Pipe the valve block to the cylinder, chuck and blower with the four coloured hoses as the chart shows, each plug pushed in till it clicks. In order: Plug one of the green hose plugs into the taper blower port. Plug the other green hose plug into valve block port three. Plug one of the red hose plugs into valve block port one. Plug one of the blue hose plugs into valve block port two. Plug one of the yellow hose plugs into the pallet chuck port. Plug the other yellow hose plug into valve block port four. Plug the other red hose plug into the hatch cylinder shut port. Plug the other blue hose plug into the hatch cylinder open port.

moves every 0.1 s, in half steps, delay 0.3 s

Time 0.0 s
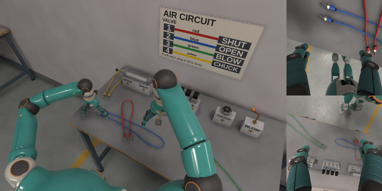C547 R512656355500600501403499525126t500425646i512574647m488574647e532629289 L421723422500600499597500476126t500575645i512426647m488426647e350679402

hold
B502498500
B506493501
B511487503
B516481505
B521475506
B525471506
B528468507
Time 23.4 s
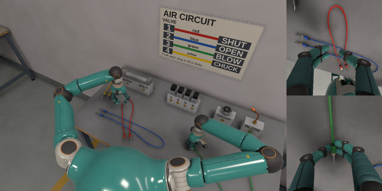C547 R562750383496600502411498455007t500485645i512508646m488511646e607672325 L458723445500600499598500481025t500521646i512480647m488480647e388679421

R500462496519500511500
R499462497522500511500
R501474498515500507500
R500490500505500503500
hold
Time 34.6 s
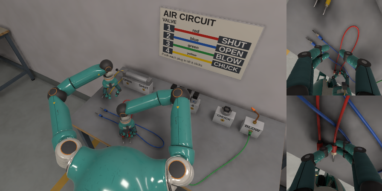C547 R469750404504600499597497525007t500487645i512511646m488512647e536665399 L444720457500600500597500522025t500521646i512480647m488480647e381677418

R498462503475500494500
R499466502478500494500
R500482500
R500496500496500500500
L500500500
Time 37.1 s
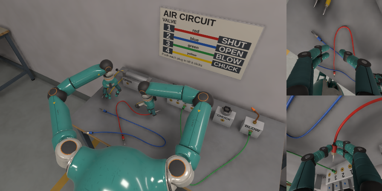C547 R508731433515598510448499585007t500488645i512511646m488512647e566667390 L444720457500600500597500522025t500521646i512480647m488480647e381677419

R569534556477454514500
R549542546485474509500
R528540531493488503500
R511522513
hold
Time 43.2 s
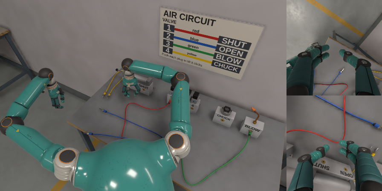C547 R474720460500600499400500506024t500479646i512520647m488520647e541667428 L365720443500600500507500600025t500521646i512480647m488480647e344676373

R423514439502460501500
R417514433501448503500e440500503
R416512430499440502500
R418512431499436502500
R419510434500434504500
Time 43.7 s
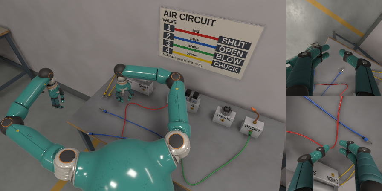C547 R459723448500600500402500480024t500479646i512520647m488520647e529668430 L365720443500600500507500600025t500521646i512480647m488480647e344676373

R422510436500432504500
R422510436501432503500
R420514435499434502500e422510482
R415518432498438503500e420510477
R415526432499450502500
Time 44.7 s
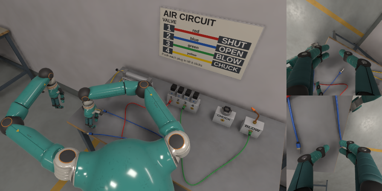C547 R417731413498600497470497405024t500479646i512520647m488520647e492675422 L365720443500600500507500600025t500521646i512480647m488480647e344676373

hold
hold
hold
hold
R499516502498498499500
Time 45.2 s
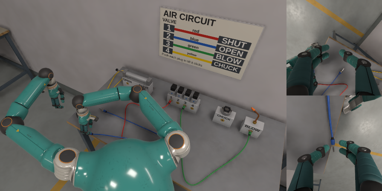C547 R410737408497600497477497403024t500479646i512520647m488520647e486678419 L365720443500600500507500600025t500521646i512480647m488480647e344676373

R497534505499496497500
R497542505499496497500
R498540503e496516500
R500536500
R500530500
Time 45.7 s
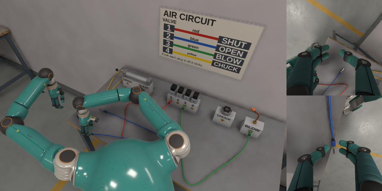C547 R410743409498600496479496402024t500479646i512520647m488520647e485682419 L365720443500600500507500600025t500521646i512480647m488480647e344676373

R500522500
R500516500
R500508500
hold
hold
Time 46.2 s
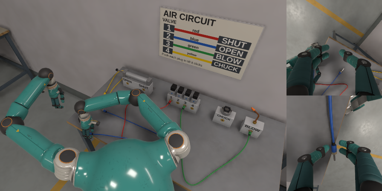C547 R410750409498600497479496402024t500479646i512520647m488520647e485685419 L365720443500600500507500600025t500521646i512480647m488480647e344676373

Rt500505500i500495500m500495500
hold
Rt500505500i500494500m500495500
Rt500505500i500494500m500495500
Rt500505500i500494500m500495500
Rt500505500i500494500m500495500
Rt500499500i500494500m500499500
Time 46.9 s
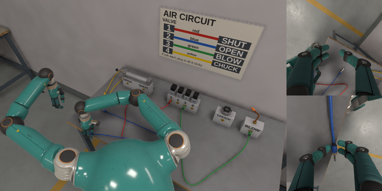C547 R410750409498600497479497402015t500483645i512515647m488516647e485685419 L365720443500600500507500600025t500521646i512480647m488480647e344676373

Rt500504499i500497499m500496499
Rt500512495i500491496m500490496
Rt500520491i500486493m500484493
R500500500t500522489i500484492m500483492
R500494500t500521490
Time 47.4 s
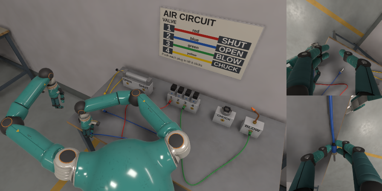C547 R410750409498600497479497402010t500485646i512510647m488513647e485685419 L365720443500600500507500600025t500521646i512480647m488480647e344676373

R501482498501500506500
R501470498502500515500m500484493
R503464499504500524500
R504462500505500526500
R503470499504500521500
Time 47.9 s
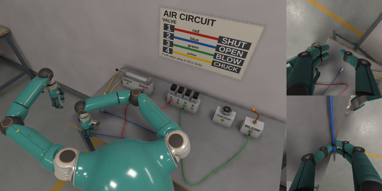C547 R410748409497600497479497402007t500487645i512509647m488512647e486684419 L365720443500600500507500600025t500521646i512480647m488480647e344676373

R500486500
hold
hold
hold
hold
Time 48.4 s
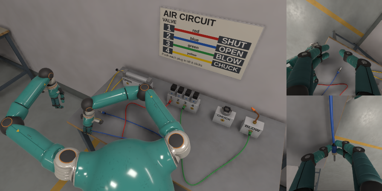C547 R410741409479598501480496402007t500487645i512509647m488512647e495681424 L365720443500600500507500600025t500521646i512480647m488480647e344676373

hold
hold
hold
hold
hold
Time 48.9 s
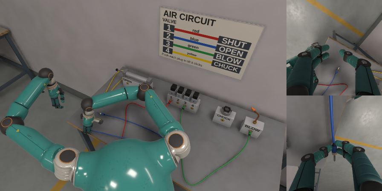C547 R410741409479598500480496402007t500487645i512509647m488512647e495682424 L365720443500600500507500600025t500521646i512480647m488480647e344676373

hold
hold
hold
hold
hold
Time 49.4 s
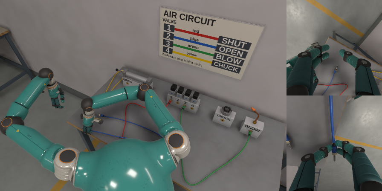C547 R410741409479598500480496402007t500487645i512509647m488512647e495682424 L365720443500600500507500600025t500521646i512480647m488480647e344676373

hold
hold
R504498500
R526492504501506503500e529486511
R552484511501514506500
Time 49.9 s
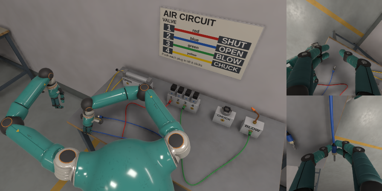C547 R410741409479598500480496402007t500487645i512509647m488512647e495682424 L365720443500600500507500600025t500521646i512480647m488480647e344676373

R580476519503522507500
R599476523503530507500
R609476525503538507500
R612478524503544507500e611474510
R614482525502548504500e608472500
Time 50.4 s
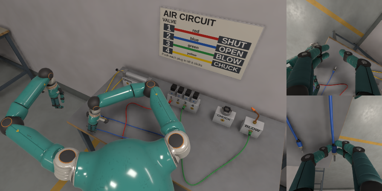C547 R420738411476597504471497404007t500487645i512509647m488512647e506678428 L365720443500600500507500600025t500521646i512480647m488480647e344676373

R612486524502552501500
R610490523503556499500
R607494524503560499500
R605496524501562498500
R603498523499562497500
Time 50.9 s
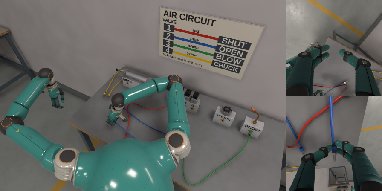C547 R453732419476595519431497428007t500487645i512509647m488512647e541671430 L365720443500600500507500600025t500521646i512480647m488480647e344676373

R601498522499562497500e572482471
R602500525499564497500
R604500526497562498500
R606504525494558499500
R608502526492556498500
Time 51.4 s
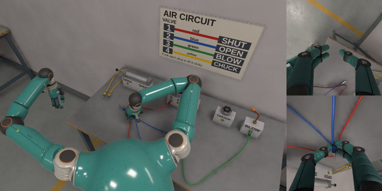C547 R482731426492595530402498478007t500487645i512509647m488512647e562668422 L365719443500600500507500600025t500521646i512480647m488480647e344675372

R610504527489550498500
R614506528485542502500
R616508529481536505500
R611516533479528508500
R601526534480522509500
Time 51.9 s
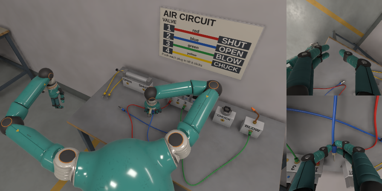C547 R509732432506597524404499526007t500487645i512509647m488512647e580669411 L365720443500600500507500600025t500521646i512480647m488480647e344675372

R574536532487514506500
R543540526494506501500
R519526514498502499500
R506508506
hold
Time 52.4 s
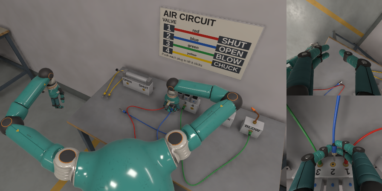C547 R537738440503600506413499549007t500487645i512509647m488512647e596671394 L365720443500600500507500600025t500521646i512480647m488480647e344675372

hold
hold
hold
hold
hold
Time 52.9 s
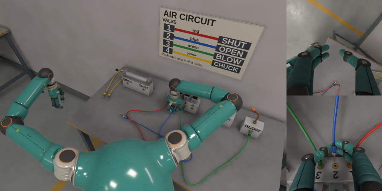C547 R540741442503600505413500550007t500487645i512509647m488512647e596672394 L365720443500600500507500600025t500521646i512480647m488480647e344675372

hold
hold
hold
hold
R500500500499500502500
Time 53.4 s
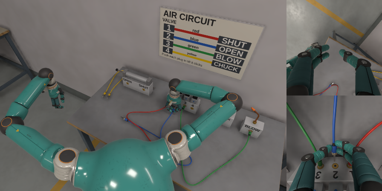C547 R539741442503600505413500550007t500487645i512509647m488512647e596672394 L365720443500600500507500600025t500521646i512480647m488480647e344675372

R504500509t500525487i500481491m500480491
R508498517496498502500t500526486i500480490m500479490e495494504
R509498520
R509500520
R510500518
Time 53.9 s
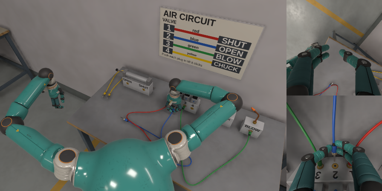C547 R540741443502600505413500550006t500487645i512509647m488512647e596672394 L365720443500600500507500600025t500521646i512480647m488480647e344676372

R512500519
R514500520
R515500526
R517500527
R517498529
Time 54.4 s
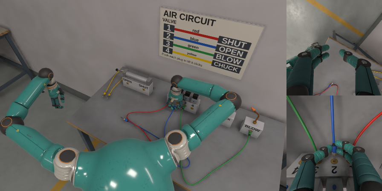C547 R543741449501600503413500549006t500487645i512509647m488512647e595672395 L365720443500600500507500600025t500521646i512480647m488480647e344676372

R517500527
R517500529
hold
hold
R502500504
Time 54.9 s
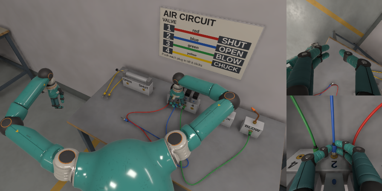C547 R545741453501600502413500549006t500487645i512509647m488512647e594673397 L365719443500600500507500600025t500521646i512480647m488480647e344676372

R498500496
R496500495
hold
hold
Rt500525486
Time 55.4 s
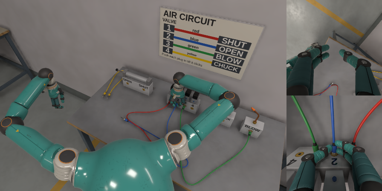C547 R546741454502600503413500549006t500487645i512509647m488512647e595672397 L365720443500600500507500600025t500521646i512480647m488480647e344676373

Rt500518491i500487494m500486494
Rt500503497i500500498m500499498
Rt500493500i500510500m500507500
Rt500491501i500511500m500509500
Rt500491501i500511500m500509500
Rt500495500i500505500m500504500
Rt500499500i500501500m500501500
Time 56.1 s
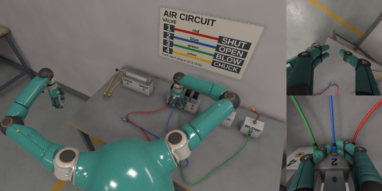C547 R546741453501600504413500549016t500482645i512516646m488517646e594672397 L365720443500600500507500600025t500521646i512480647m488480647e344676373

R499496497
R493478489
R485456474
R471444452
R457440432
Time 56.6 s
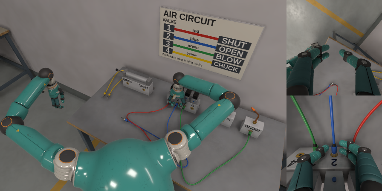C547 R545740453502600503413500549025t500478645i512521646m488521646e595672396 L365720443500600500507500600025t500521646i512480647m488480647e344676373

R448446421497500501500
R448454421494502501500
R453462436494502501500
R463466454493500503500
R480480476
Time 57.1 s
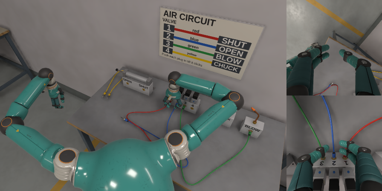C547 R535725437501600503413499549025t500478645i512520646m488521646e596668393 L365720443500600500507500600025t500521646i512480647m488480647e344676372

hold
hold
hold
B501501499
B503505497
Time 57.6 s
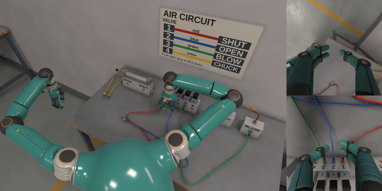C547 R528719428500600500413500550025t500478645i512520646m488521646e594666394 L365720443500600500507500600025t500521646i512480647m488480647e344676373

B507511495
B512516492
B516521489
B519526487
R499500502 B521529486
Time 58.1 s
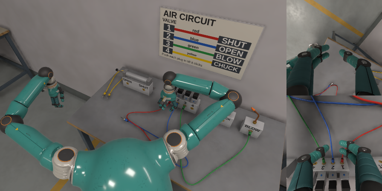C547 R526719429500600500414500551025t500478645i512520646m488521646e591666394 L362719447500600500508500600025t500521646i512480647m488480647e341676377

B523532484
B524534483
B526536482
B526535482
B526535482
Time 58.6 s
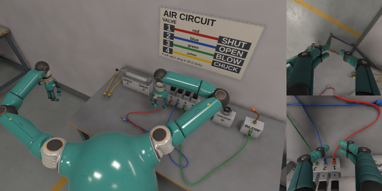C547 R514720436500600500417500556025t500478645i512520646m488521646e577666397 L352719462500600500514500599025t500521646i512480647m488480647e326676394

B525534482
B524532484
B521529486
B518526487
B515521489
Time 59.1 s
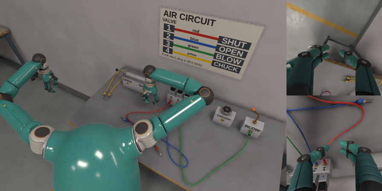C547 R501719444500600500421500561025t500478645i512520646m488521646e561666401 L341720482500600500520500598025t500521646i512480647m488480647e311676414

B512516492
B508511494
B504506497
hold
hold
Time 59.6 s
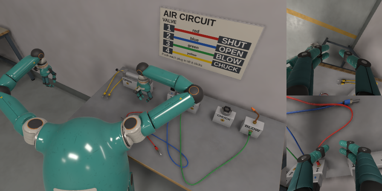C547 R494720449500600500423500564025t500478645i512520646m488521646e553666403 L335720492500600500524500597025t500521646i512480647m488480647e303676425

hold
hold
hold
hold
hold
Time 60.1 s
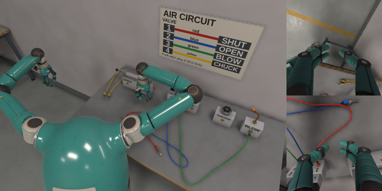C547 R493720449500600500423500564025t500478645i512520646m488521646e552666404 L335720493500600500524500597025t500521646i512480647m488480647e302676427

R481504512500512500500
R458508526500528500500
R442510537503542499500
R432510543503556499500
R428510545503566499500
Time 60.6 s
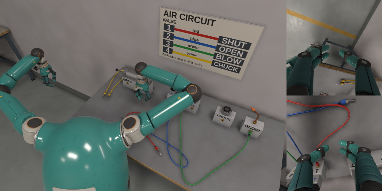C547 R490720451500600500427500569025t500478645i512520646m488521646e551666406 L335719493500600500524500597025t500521646i512480647m488480647e302676427

R429510543503572499500e444494569
R433508541503578499500
R437506539503580499500
R440508536503580499500
R442506537503580499500
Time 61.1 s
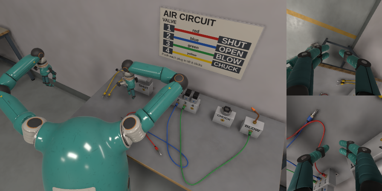C547 R470723464502600501485499599025t500478645i512520646m488521646e535666429 L335719493500600500524500597025t500521646i512480647m488480647e302675427

R446506535501580498500e440492541
R447506533501582498500e441490534
R444504534501582498500e441492532
R444504534501582498500
R443508535501582498500
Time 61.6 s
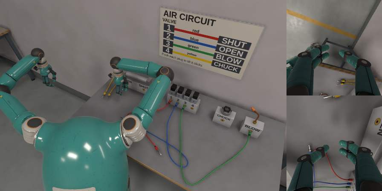C547 R455725473504600499557498582025t500478645i512520646m488521646e519665441 L335720493500600500524500597025t500521646i512480647m488480647e302676427

R441508539501580498500
R437514541498576499500
R432516543498574499500e420510524
R424522547500566500500e409514522
R420528550502554501500e405518517
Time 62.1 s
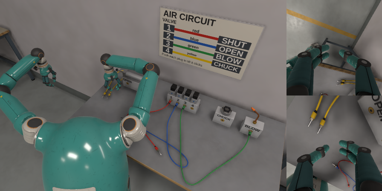C547 R440727482504600496596497528025t500478645i512520646m488521646e505665447 L335720493500600500524500597025t500521646i512480647m488480647e302676427

R434536539500538500500
R454536528501524498500
R476524516502512501500
hold
hold
